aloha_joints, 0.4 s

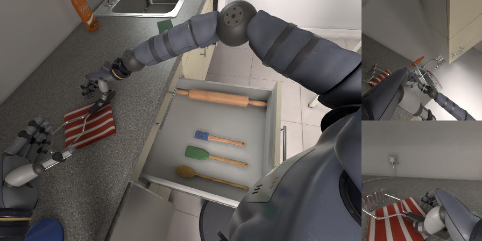R joints 102 -4 -127 52 4 12 159, 691 190 394, -5 67 -74, 89 36 27, 40, tips 15 19 125, 21 74 125, 4 75 126, -12 75 122, -27 77 109. L joints 23 22 37 125 86 -83 65, 457 278 565, 20 -98 1, -98 -20 -4, 96, tips 15 12 123, 21 -106 124, 4 -106 125, -13 -107 122, -28 -104 102. Torso joints 743. Camera 150 148 839, 47 -24 -85, -64 -76 -13
[0.398, 0.386, 0.645, 2.186, 1.496, -1.456, 1.140, 1.00, 0.015, 0.012, 0.123, 0.021, -0.106, 0.124, 0.004, -0.106, 0.125, -0.013, -0.107, 0.122, -0.028, -0.104, 0.102, 1.778, -0.066, -2.211, 0.903, 0.074, 0.201, 2.773, 0.42, 0.015, 0.019, 0.125, 0.021, 0.074, 0.125, 0.004, 0.075, 0.126, -0.012, 0.075, 0.122, -0.027, 0.077, 0.109, 0.743]

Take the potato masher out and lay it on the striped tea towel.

[0.398, 0.385, 0.645, 2.187, 1.496, -1.456, 1.141, 1.00, 0.015, 0.012, 0.123, 0.021, -0.106, 0.124, 0.004, -0.106, 0.125, -0.013, -0.107, 0.122, -0.028, -0.104, 0.102, 1.952, 0.057, -2.231, 1.201, 0.106, 0.106, 2.806, 0.57, 0.015, 0.010, 0.125, 0.021, 0.083, 0.125, 0.004, 0.083, 0.126, -0.012, 0.084, 0.122, -0.027, 0.086, 0.109, 0.743]
